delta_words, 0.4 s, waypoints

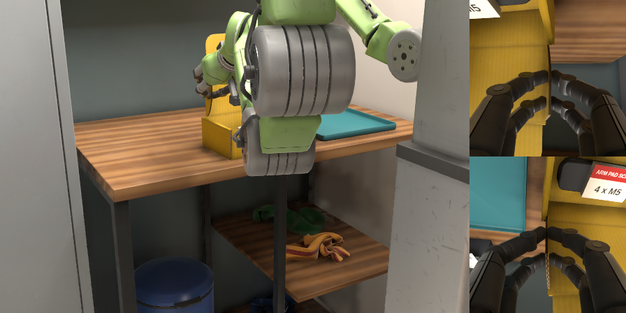R 129 225 1314, -28 89 36, -78 0 -62, 0, tips 19 -7 146, 18 6 146, -18 6 146, -18 -7 146. L -57 233 1200, -32 53 79, -93 0 -37, 0, tips 19 8 146, 18 -5 146, -18 -7 146, -18 7 146. Base. Camera 1183, 0 32 95, 100 1 0

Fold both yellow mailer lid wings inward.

R left 7 down 2 near 7 tipaway 1 cw 12 tipleft 1t500513493i500481490m500483491r500518491 L right 11 down 3 away 5 tipaway 1 ccw 14 tipleft 1t500487493i500517491m500518491r500482491 B500500500
